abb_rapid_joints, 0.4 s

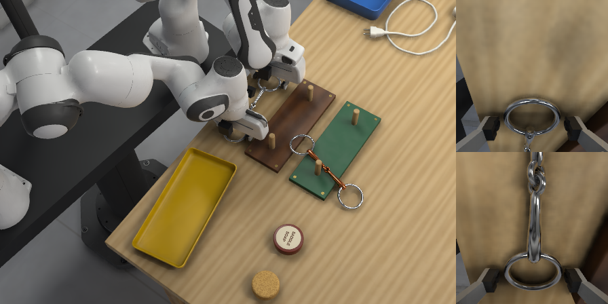R joints 44 45 18 96 -19 42 -32, 403 220 16, 0 0 -100, 97 23 0, 80. L joints 20 6 -21 166 63 13 -137, 364 412 18, 5 -17 -98, 96 29 0, 80. Camera 1076 -377 1418, -39 33 -86, 73 68 -7
T_ROB_R: MoveAbsJ [43.6,45.3,17.8,96.1,-19.1,41.8,-32.2], vmax, fine, tool0;
T_ROB_R: g_MoveTo 80.0;
T_ROB_L: MoveAbsJ [19.8,5.9,-21.3,165.6,63.5,13.2,-137.2], vmax, fine, tool0;
T_ROB_L: g_MoveTo 80.0;

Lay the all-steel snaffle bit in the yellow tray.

T_ROB_R: MoveAbsJ [43.8,45.7,17.4,96.0,-19.5,41.3,-31.9], vmax, fine, tool0;
T_ROB_R: g_MoveTo 40.0;
T_ROB_L: MoveAbsJ [19.5,7.1,-20.7,164.9,65.6,13.4,-138.7], vmax, fine, tool0;
T_ROB_L: g_MoveTo 40.0;
